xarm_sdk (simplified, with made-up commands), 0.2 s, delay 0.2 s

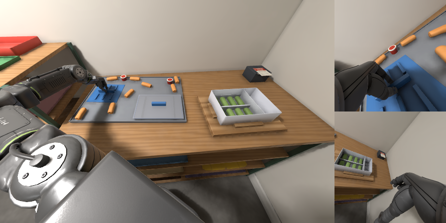R 399 -315 389, 0 0 -100, 100 0 0, 81, tips 13 -10 103, 18 89 104, 3 90 105, -11 90 102, -24 88 86. L 388 680 34, 9 -15 -98, -85 -52 0, 0, tips 13 -29 104, 13 -47 106, 5 -37 60, -8 -34 53, -18 -33 48. Base. Head 33 48. Camera 117 44 473, 56 36 -75, 54 -84 0
right.set_servo_cartesian([398.6, -315.1, 389.5, -179.9, 0.0, 90.0])
right.set_gripper_position(850)
right.move_thumb(12.5, -10.4, 103.3)
right.move_index(17.8, 89.0, 104.3)
right.move_middle(3.3, 89.6, 105.3)
right.move_ring(-10.6, 89.9, 102.2)
right.move_little(-23.7, 87.8, 85.8)
left.set_servo_cartesian([388.2, 680.2, 33.9, 179.9, -10.1, -58.6])
left.set_gripper_position(0)
left.move_thumb(12.6, -29.3, 104.3)
left.move_index(13.4, -46.9, 105.7)
left.move_middle(4.9, -36.8, 59.5)
left.move_ring(-8.3, -33.9, 52.9)
left.move_little(-17.6, -33.1, 48.2)
base.move(0.0, 0.0, 0.0)
head.move(32.8, 48.4)

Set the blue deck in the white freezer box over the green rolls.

right.set_servo_cartesian([398.5, -315.1, 389.5, -179.9, 0.0, 90.0])
left.set_servo_cartesian([393.4, 666.5, 87.6, 180.4, -10.1, -56.7])
left.move_thumb(13.6, -41.6, 100.0)
left.move_index(15.4, -33.8, 101.0)
left.move_middle(4.9, -36.9, 55.5)
left.move_ring(-8.3, -34.0, 51.3)
left.move_little(-17.4, -33.2, 45.6)
base.move(0.2, 0.0, 0.0)
